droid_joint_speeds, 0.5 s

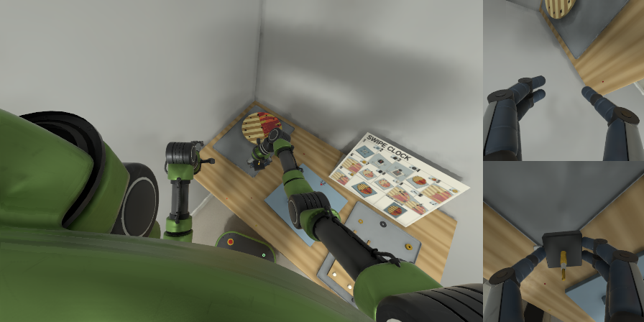R joints -27 29 50 40 -84 79, 534 84 929, 1 0 -100, 52 -85 0, 51, tips 0 -34 145, 12 33 146, -12 33 146. L joints 18 -22 137 0 -107 0, 405 330 1112, 70 24 -67, -64 -21 -74, 55, tips 0 37 145, 12 -35 147, -12 -35 147. Torso joints 823. Base. Camera 93 23 1809, 43 16 -89, 34 -94 0

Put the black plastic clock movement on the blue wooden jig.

[-0.03, -0.28, 0.49, -0.69, -0.63, -1.16, 0.72, 0.000, 0.000, 0.000, 0.000, 0.000, 0.000, 0.000, 0.000, 0.000, 0.00, 0.00, 0.00, 0.00, 0.00, 0.00, 0.56, 0.000, 0.000, 0.000, 0.000, 0.000, 0.000, 0.000, 0.000, 0.000, 0.000, 0.000, 0.000, 0.000]
